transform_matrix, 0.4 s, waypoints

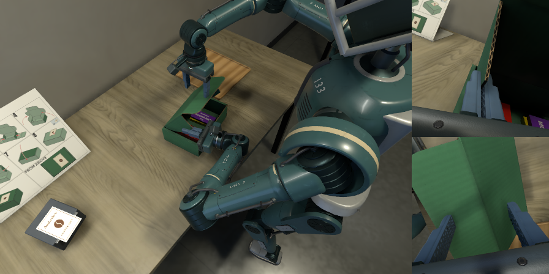R 483 31 250, 1 0 -100, 100 -9 1, 70. L 482 119 118, 99 10 -10, 11 -99 6, 2. Base. Camera 123 562 863, 31 -49 -81, -86 -50 -2
right matrix: 0.087 0.996 0.007 0.483 0.996 -0.087 -0.003 0.031 -0.002 0.007 -1.000 0.250; gripper: 0.070
left matrix: 0.095 0.108 0.990 0.482 0.072 -0.992 0.102 0.119 0.993 0.061 -0.102 0.118; gripper: 0.002
base: 0.000 0.000 0.000

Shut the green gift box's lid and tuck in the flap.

right matrix: 0.087 0.995 0.041 0.469 0.996 -0.087 -0.002 0.034 0.002 0.041 -0.999 0.208; gripper: 0.074
left matrix: 0.097 0.107 0.990 0.483 0.063 -0.993 0.101 0.118 0.993 0.052 -0.103 0.120; gripper: 0.000
